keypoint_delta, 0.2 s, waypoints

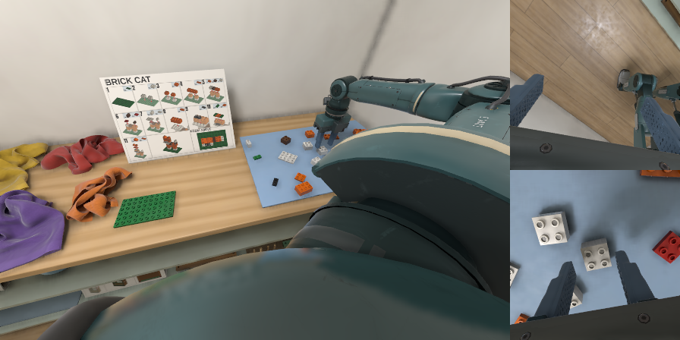R 271 409 537, 1 100 0, 96 -1 28, 46. L -550 238 -185, 0 100 0, 72 0 69, 110. Base. Head -44 46. Camera 464, 0 72 69, 100 0 0

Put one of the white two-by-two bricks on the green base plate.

R501513500 B500500500 E501500
